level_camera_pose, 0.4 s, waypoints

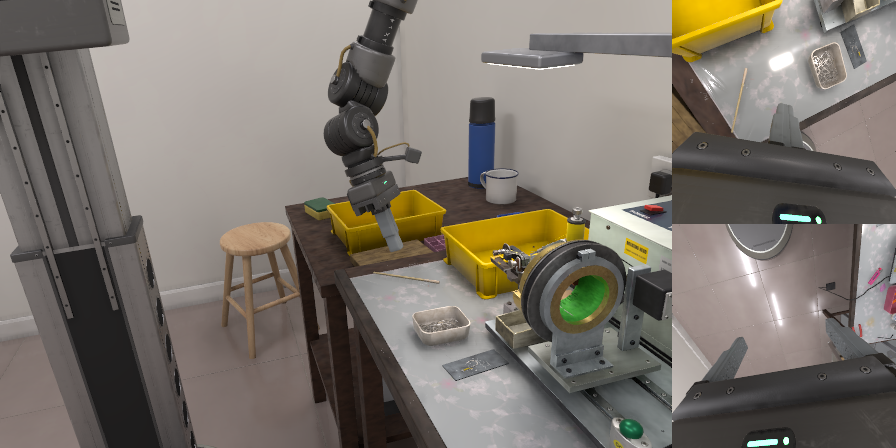R -284 -75 328, 0 100 0, 97 0 23, 110. L 71 369 812, 29 92 -24, -40 -11 -91, 0. Camera 478, -3 37 93, 100 9 0
R429481332500600500597500523110 L518592453529592476460489409000

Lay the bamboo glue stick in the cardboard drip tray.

L512608477540589479454500411030
